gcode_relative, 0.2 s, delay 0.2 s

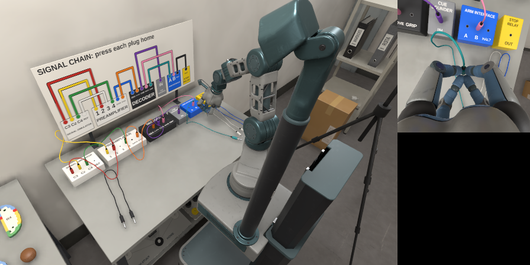R 505 -244 120, 32 -5 -95, -57 -81 -15, 8, tips 0 -18 155, 17 0 156, 0 9 152, -10 0 152. Base. Camera -173 575 965, 48 -54 -70, -71 -70 6

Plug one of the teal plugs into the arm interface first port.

G91 G1 X43.6 Y-0.1 Z0.0 A2.2 B-9.9 C-2.0 S0.0
